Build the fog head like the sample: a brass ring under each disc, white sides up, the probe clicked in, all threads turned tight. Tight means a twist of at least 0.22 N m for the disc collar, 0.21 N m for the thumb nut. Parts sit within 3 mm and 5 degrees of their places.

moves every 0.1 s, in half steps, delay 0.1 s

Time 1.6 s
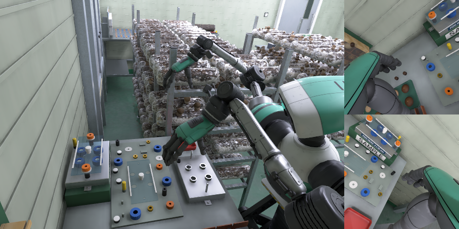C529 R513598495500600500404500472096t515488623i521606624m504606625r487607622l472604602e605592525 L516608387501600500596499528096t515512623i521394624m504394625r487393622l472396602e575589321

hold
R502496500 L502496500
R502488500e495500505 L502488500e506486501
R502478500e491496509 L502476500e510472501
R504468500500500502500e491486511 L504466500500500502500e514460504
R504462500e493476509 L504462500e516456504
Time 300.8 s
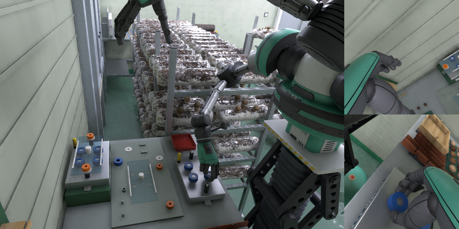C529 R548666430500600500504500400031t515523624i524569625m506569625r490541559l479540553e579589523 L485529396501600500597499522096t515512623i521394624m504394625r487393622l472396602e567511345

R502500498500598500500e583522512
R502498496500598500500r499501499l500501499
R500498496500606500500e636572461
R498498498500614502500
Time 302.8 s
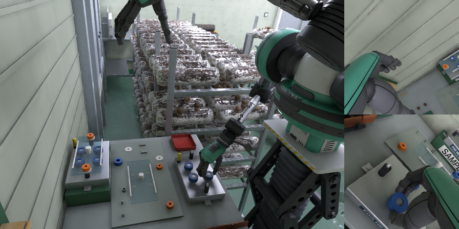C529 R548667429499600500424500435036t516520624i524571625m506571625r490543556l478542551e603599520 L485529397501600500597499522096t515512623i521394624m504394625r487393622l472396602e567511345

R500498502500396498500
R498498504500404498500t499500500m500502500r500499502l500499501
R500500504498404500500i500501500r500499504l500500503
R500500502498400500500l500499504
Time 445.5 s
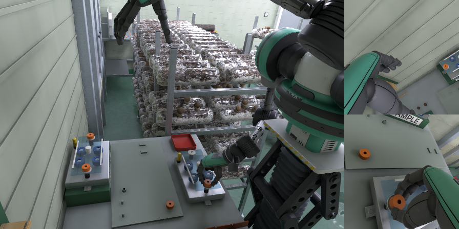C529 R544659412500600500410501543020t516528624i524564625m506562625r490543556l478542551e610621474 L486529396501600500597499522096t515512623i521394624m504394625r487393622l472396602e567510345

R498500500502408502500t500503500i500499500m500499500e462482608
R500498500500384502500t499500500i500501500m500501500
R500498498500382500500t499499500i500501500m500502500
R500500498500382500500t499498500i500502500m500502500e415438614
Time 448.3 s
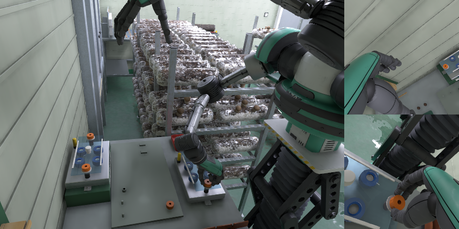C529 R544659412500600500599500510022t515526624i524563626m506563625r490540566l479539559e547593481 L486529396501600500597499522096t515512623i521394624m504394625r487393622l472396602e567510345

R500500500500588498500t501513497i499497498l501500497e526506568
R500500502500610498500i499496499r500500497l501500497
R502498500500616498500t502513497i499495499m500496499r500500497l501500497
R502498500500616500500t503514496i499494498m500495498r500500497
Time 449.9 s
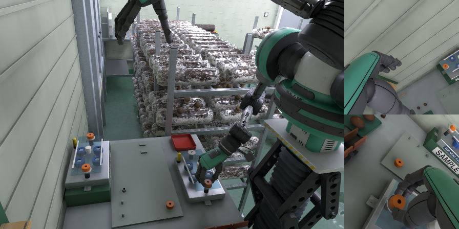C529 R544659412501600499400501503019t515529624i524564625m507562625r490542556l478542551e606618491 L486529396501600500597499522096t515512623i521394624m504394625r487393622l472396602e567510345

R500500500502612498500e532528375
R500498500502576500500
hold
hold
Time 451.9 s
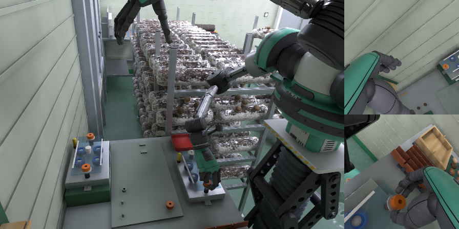C529 R543659412499600500572501431031t515523624i524569625m507569625r490540563l479539558e558594502 L485529396501600500597499522096t515512623i521394624m504394625r487393622l472396602e567510345

R502498500500382500500r500500502l500500502
R502498500500382498500r500500502
R502498500502384500500r500500502
R500498500502414500500
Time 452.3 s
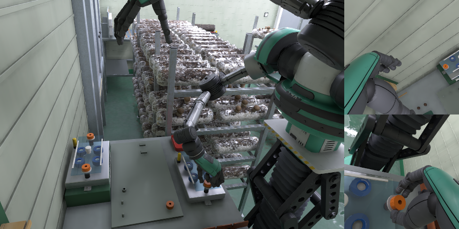C529 R544659412499600499600501496031t515523624i524569625m507569625r490540565l478539559e548593484 L485529396501600500597499522096t515512623i521394624m504394625r487393622l472396602e567510345

hold
R502498500502490498500
hold
R500500500500498500500t500501500i500499500
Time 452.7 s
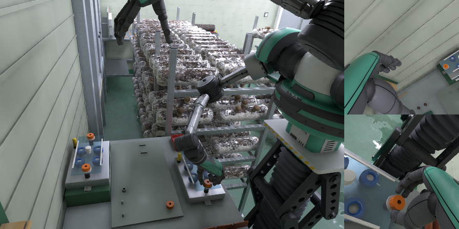C529 R544659411500600500599500514031t515523624i524569625m507569625r490540566l479539559e546593480 L486529396501600500597499522096t515512623i521394624m504394625r487393622l472396602e567510345

R500500500500500500500t500505500i500495500m500494500
R500500500500502500500m500491500
Rt500505500i500495500m500496500
R502500500500502500500t500499500i500495500m500499500
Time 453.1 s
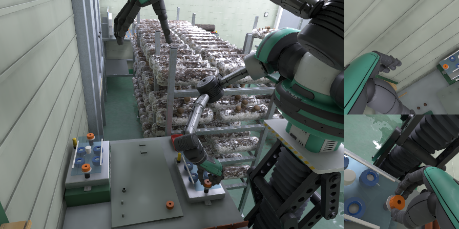C529 R544659411500600500599500513023t515527625i524564626m507564625r490540566l479539559e546593480 L485529396501600500597499522096t515512623i521394624m504394625r487393622l472396602e567510345

R500500500500504500500t501504499i500499499m500499499
R500500500500506500500t501509498i499497499m499496499r500501498l500500498
R500500500500536500500t501510498r500500497l501500497
R500500500500578500500t501510498i499496499m500496499
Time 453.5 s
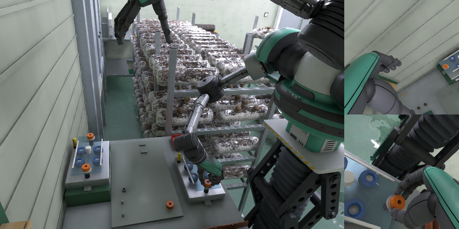C529 R544659411500600500600500503021t514528624i524564625m506563625r490540564l479539558e547593482 L485529396501600500597499522096t515512623i521394624m504394625r487393622l472396602e567510345

R500500500500606500500t502511497m500496498r500500497l501501497
R502500502500614500500t502512497i499494498m500495498r500500497e547502593
R502500502498616500500t502513496l500500498
R502500500498616500500i499494498r500500497l500500498
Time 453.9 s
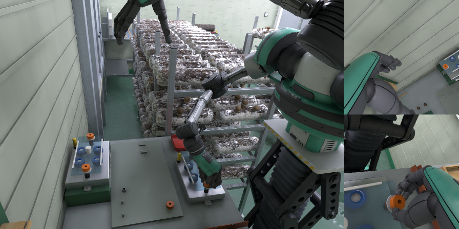C529 R543659412499600500565501424019t513529624i523564625m506563625r490540560l479540555e556594500 L485529396501600500597499522096t515512623i521394624m504394625r487393622l472396602e567510345

R500500500500614498500m500494498l500500498
R502500500498610498500r500501497l500501498
R502500500498610500500l500501498e573514545
R502500500500610500500
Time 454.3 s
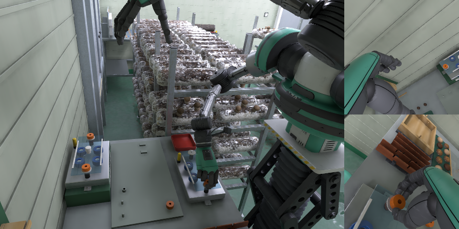C529 R543659412501600501491501400019t514529624i523564625m506563625r490541557l478541552e569594512 L485529396501600500597499522096t515512623i521394624m504394625r487393622l472396602e567510345

R502500498500612500500t504513497r499501499l500501499e594552504
R502500498500614502500
R500498500500616502500
R500500500500616500500r500502499
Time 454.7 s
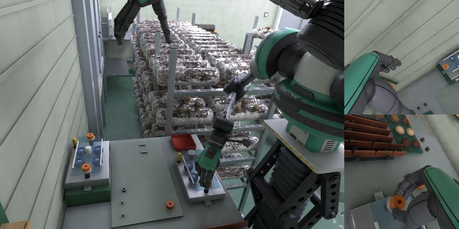C529 R544659412501600500422500437019t514529624i523564625m506563625r490542557l478542551e589607509 L485529396501600500597499522096t515512623i521394624m504394625r487393622l472396602e567510345

R500500500502618500500
R500500500502618500500
R498500500502618500500e570546372
R500500500502616500500e538532372
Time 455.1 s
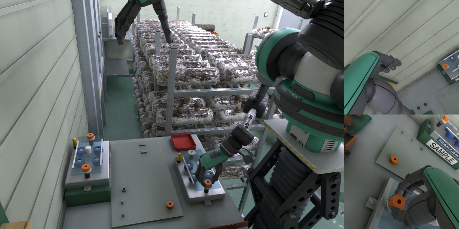C529 R544659412501600499400501505019t515528624i523564625m506562625r490543556l478542551e608619487 L486529396501600500597499522096t515512623i521394624m504394625r487393622l472396602e567510345

R500500500502592500500
R500498500502548500500
hold
hold
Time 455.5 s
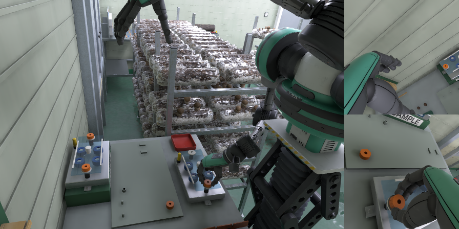C529 R544659412500600500411500545019t515528624i523564625m506562625r490543556l478542551e611621474 L485529396501600500597499522096t515512623i521394624m504394625r487393622l472396602e567510345

Rt501509498i499496499m500497499
R498500500500476500500t500504499i500498500m500499500
R498500500500432500500t500501500i500499500m500499500e472488581
R498500500500398500500t500499500i500501500m500501500
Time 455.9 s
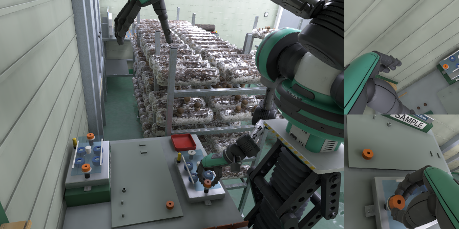C529 R544659412500600500401500516021t515527624i524564625m506562625r490543556l478542551e608620481 L486529396501600500597499522096t515512623i521394624m504394625r487393622l472396602e567510345

R500500500500384500500t500499500i500502500m500502500
R500500498500382502500t500499500i500503500m500503500e422446621
R502498496500382502500t500498500i500503500m500503500
R502498498500382500500t500497500m500503500
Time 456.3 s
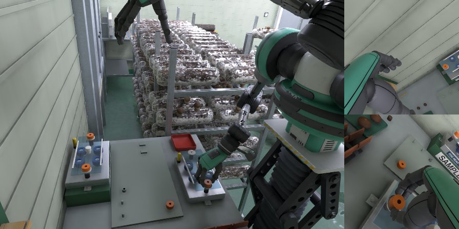C529 R544659412499600501422500437027t515525625i524568625m506565625r490543556l478542551e593610505 L485529396501600500597499522096t515512623i521394624m504394625r487393622l472396602e567510345

R502498498498384498500i500501500m500503500
R500498500498386498500t500499500i500501500m500503500r500500503l500500502
R500498502498390500500r500500504l501498505
R498498502498394500500i500501500m500502500r500499504l500499503
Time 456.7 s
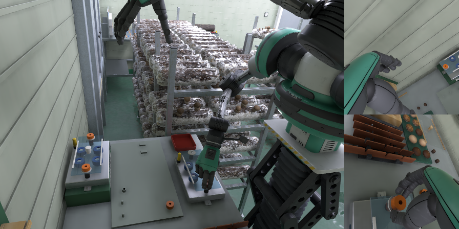C529 R544659412499600502482501402031t515523625i524569625m506569625r490543558l478541553e573596513 L485529396501600500597499522096t515512623i521394624m504394625r487393622l472396602e567510345

R498498500498392498500r500497506l501497504
R500498498498388498500l500499504
R502498498498386498500
R502498498500384500500r500500502
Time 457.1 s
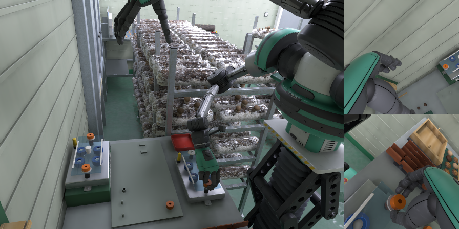C529 R544659412499600500556501417031t515523625i524569625m506570625r490540564l478539558e559593505 L485529396501600500597499522096t515512623i521394624m504394625r487393622l472396602e567510345

R502498498500382500500r500500502l501500501
R502498498500382500500
R502498498502382498500
R500498500502396498500
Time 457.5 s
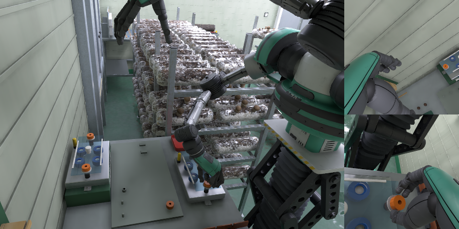C529 R544659412499600499599501486031t515523625i524569625m506570625r490540566l479539559e549594486 L485529396501600500597499522096t515512623i521394624m504394625r487393622l472396602e567510345

R500498500502436500500
hold
hold
hold
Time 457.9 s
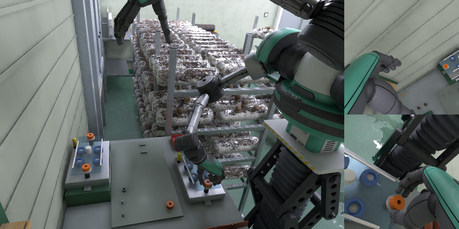C529 R544659412500600500599500514031t515523625i524569625m506570625r490540566l479539559e546593480 L486529396501600500597499522096t515512623i521394624m504394625r487393622l472396602e567510345

hold
R500500498t500502500i500499500
R500502498500502500500t500506500i500495500m500494500
Rm500490500
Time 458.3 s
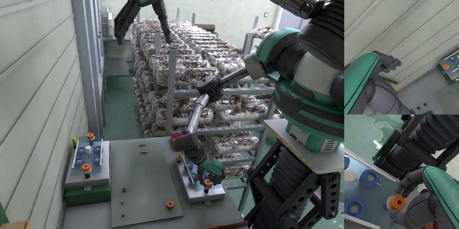C529 R544659411500600500599500513025t515526625i524567625m506567625r490540566l479539559e546593480 L485529396501600500597499522096t515512623i521394624m504394625r487393622l472396602e567510345

R500500500500504500500t500505500i500495500m500496500
Rt500499500i500495500m500498500
R500500500500510500500t500503499i500499500m500498499
R500500500500548500500t500509498i499498499m500495499r500500499l500500499
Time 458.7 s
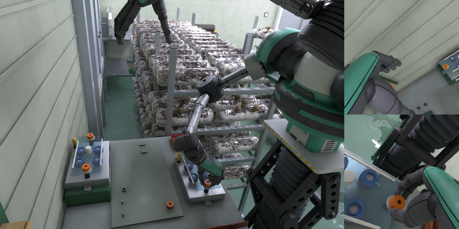C529 R544659412500600500600500510023t515526625i524564626m506564625r490540566l479539559e547593481 L486529396501600500597499522096t515512623i521394624m504394625r487393622l472396602e567510345

R500500500500588500500t501510498i499498499r500500497l500500497
R500500500500610498500t502511498i499496499m500496499e541504588
R502500500498616498500t503511497i500495498m500495498r500500497
R502500500498618500500t503512497r500500497l501501498
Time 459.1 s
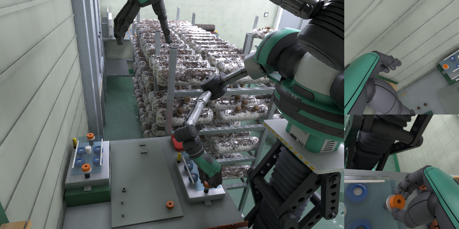C529 R543659411500600501582501443020t514529624i524564625m506563625r490540563l479539557e554594496 L485529396501600500597499522096t515512623i521394624m504394625r487393622l472396602e567510345

R502500500500616500500t503514496i499494498m499494497l501501498
R502500500500614498500i499493498r500500497l501501498
R502498500498612498500r500500497l500500498e565502559
R502498500498610500500m500494498l500500498e579522542
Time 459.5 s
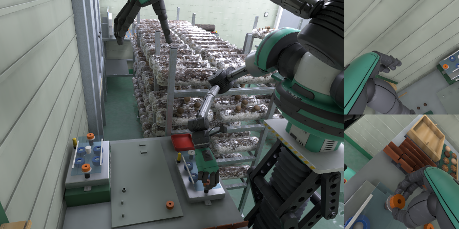C529 R543660412500600501505501400019t514529624i524564625m506562625r490540559l479540554e566594511 L485529396501600500597499522096t515512623i521394624m504394625r487393622l472396602e567510345

R504500499498610500500r500501497l500500498
R504500499498612500500
R502498498500614502500
R500498498500618502500t505513496r500501499l500501499
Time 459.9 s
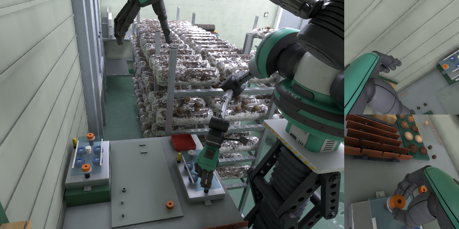C529 R543660412501600500440501420019t514529624i524564625m506563625r490541557l479540552e585604511 L485529397501600500597499522096t515512623i521394624m504394625r487393622l472396602e567510345

R500498498500618500500
R500498500500618500500
R500500500502618500500t504514496i498493498r499502499l500501499
R500500500502618500500e565544367
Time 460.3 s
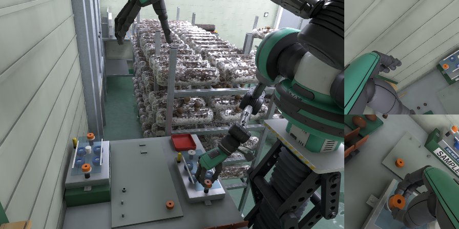C529 R544660412501600499400501491019t515529624i524564625m506562625r490542556l478541551e605617492 L486529396501600500597499522096t515512623i521394624m504394625r487393622l472396602e567510345

R500498498502614500500e534530371
R500498498502580500500
R498498498502536500500
hold
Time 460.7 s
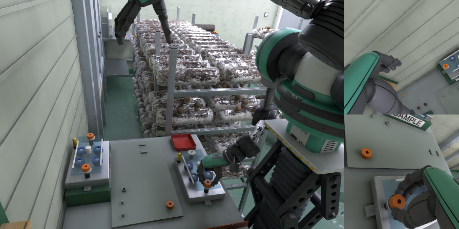C529 R544659412500600500411500545019t515529624i523564625m506562625r490543556l478542551e611621474 L486529396501600500597499522096t515512623i521394624m504394625r487393622l472396602e567510345

hold
R498498500500454500500t503512497i499494498m500496498
R496498498500408500500t501505499i500498499m500498499e462480610
R498498498500384502500t499500500i500501500m500501500
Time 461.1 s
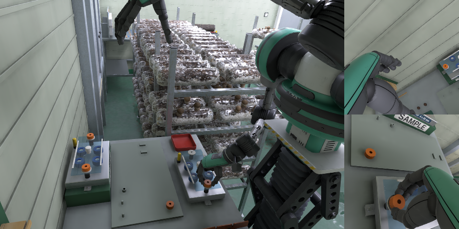C529 R544660412501600501401500516020t516528624i523564625m506561625r490543556l478542551e607620484 L486529396501600500597499522096t515512623i521394624m504394625r487393622l472396602e567510345

R498498498500382502500t499499500i500501500m500502500
R500498498500382500500t500499500i500502500m500502500
R502498496498382500500t500498500i500502500m500503500e401428600
R502498496498382500500t500497499i500503500m500504500
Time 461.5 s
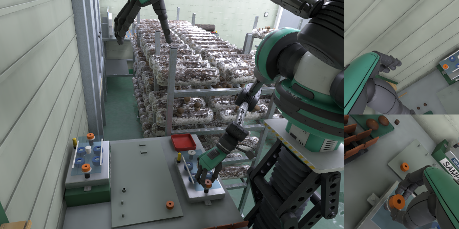C529 R544660411500600501429501430026t516525624i523567625m506565625r490543556l478542551e591609507 L485529396501600500597499522096t515512623i521394624m504394625r487393622l472396602e567510345

R502500500498382500500t499497499i500502500
R500498502498388500500t499498500m500503500r500499501l500500501
R498498502498392500500t500500501m500503500r500498504l500498504
R498498502498392500500i500501500l500499503
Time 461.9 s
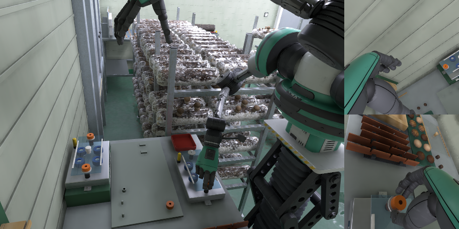C529 R544660412499600501491501400030t515523624i523568625m506568625r490542557l478542552e570595513 L485529396501600500597499522096t515512623i521394624m504394625r487393622l472396602e567510345

R498498500498390500500t500501500r500499507l501499504e437490458
R500496498500386498500r500499505
R502496496500382498500r500500504l501498504
R502496498498382500500r500500502
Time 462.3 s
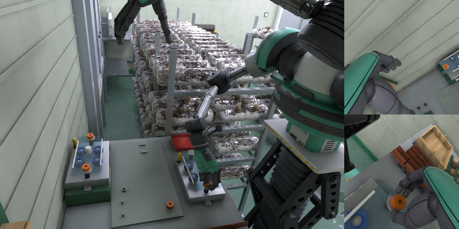C529 R543659412499600501565501424031t515524624i523569625m506570625r490540564l478540556e558594502 L486529396501600500597499522096t515512623i521394624m504394625r487393622l472396602e567510345

R502498500500382500500r500500502l501499503
R502500500500382500500l500500502
R500498500502382500500r500500501
R500498500502414498500
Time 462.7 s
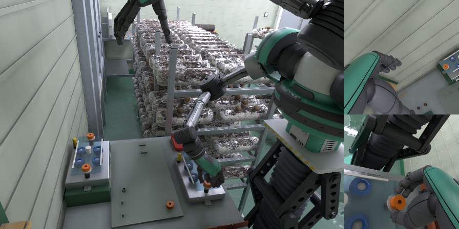C529 R544659412499600499600501497031t515524624i523569625m506570625r490540566l478539559e548594484 L485529396501600500597499522096t515512623i521394624m504394625r487393622l472396602e567510345

R500498498502460498500
hold
R502498502
hold
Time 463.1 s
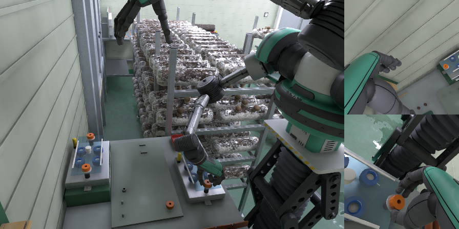C529 R544659411500600500599500514031t515524624i523569625m506570625r490540566l478539559e546593480 L486529396501600500597499522096t515512623i521394624m504394625r487393622l472396602e567510345

hold
Rt500506500i500495500m501494500
R500500498t500507500i500493500m501493500
R500502498500502500500t500504499i500499500m500499500
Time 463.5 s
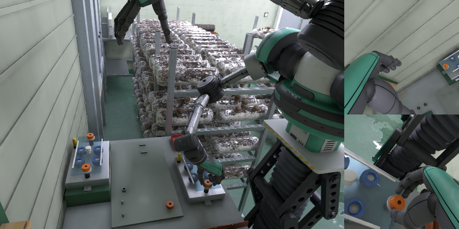C529 R544659411500600500599500514023t515527625i523565625m507565625r490540566l478539559e546593480 L485529396501600500597499522096t515512623i521394624m504394625r487393622l472396602e567510345

Rt501508498i500499499m500500499r500500497l501501498
R502500502500504500500t501511497i499498499m499499499
R502500500500504500500t501511497m500497499r500500497l501501497
R502500500500534500500t501511497i500497499r500500497
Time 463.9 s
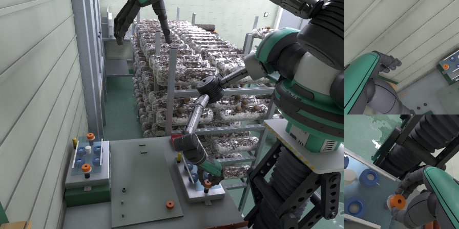C529 R543659411500600500599500512021t515529624i523565625m506565624r490541563l479540557e547593480 L485529396501600500597499522096t515512623i521394624m504394625r487393622l472396602e567510345

R504500500500578500500i500497499l500500498e523504561
R504498500500608500500t502512497i500494499m500496499r500500497l500500498
R504498500500616498500i499495499l500500498
R504500500498618498500r500501497l500501498
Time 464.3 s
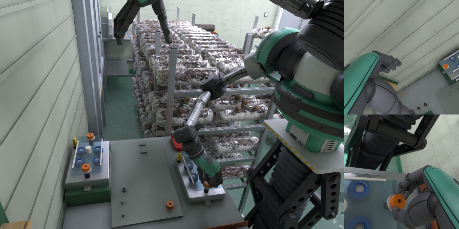C529 R543659412500600501586501448020t514529624i524565625m506564624r490540560l479540554e553594495 L485529396501600500597499522096t515512623i521394624m504394625r487393622l472396602e567510345

R502500500498618500500l500501498
R502500498498616500500r500501497l500501498
R502500498498612498500r500501498l500501498
R502498498498610498500e573514545
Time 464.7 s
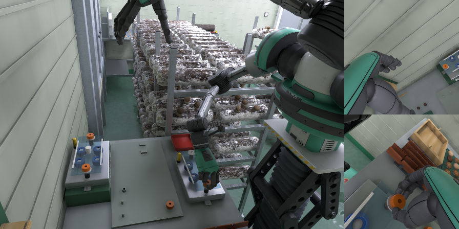C529 R543660412500600501521501402020t514529624i523565625m506564624r490542557l478542552e565593510 L486529396501600500597499522096t515512623i521394624m504394625r487393622l472396602e567510345

R502498498498610500500
R502500496500612500500t503512497r500501499
R500500496500616500500
R500498498500618502500
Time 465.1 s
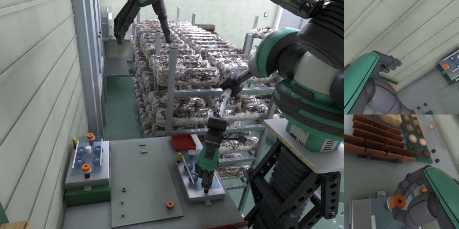C529 R544660412501600501437501423020t514529624i523565625m506564624r490543556l478542551e583602512 L485529397501600500597499522096t515512623i521394624m504394625r487393622l472396602e567510345

R498498498500618502500
R498500498500618502500
R498500500500618500500
R498500500500618500500
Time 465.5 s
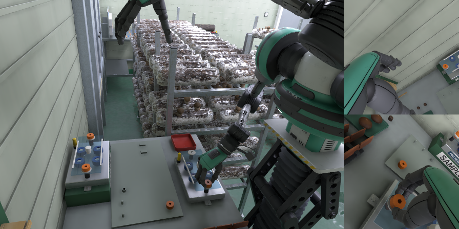C529 R544660412501600499400501494020t515529624i523565625m506564624r490543556l478542551e604616494 L486529396501600500597499522096t515512623i521394624m504394625r487393622l472396602e567510345

R496500500502618500500e545536367
R498498500502594500500
R498498500502550500500
hold
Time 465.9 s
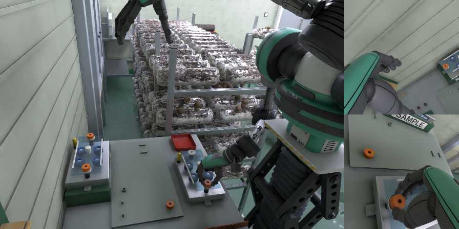C529 R544660411501600500411501545020t514529624i523565625m506564624r490543556l478542551e611621474 L486529396501600500597499522096t515512623i521394624m504394625r487393622l472396602e567510345

Rt505513497
hold
R496500501500476502500t502506498i500498499m500498499
R496500501500432502500t499500500i500499500m500501500e471488583
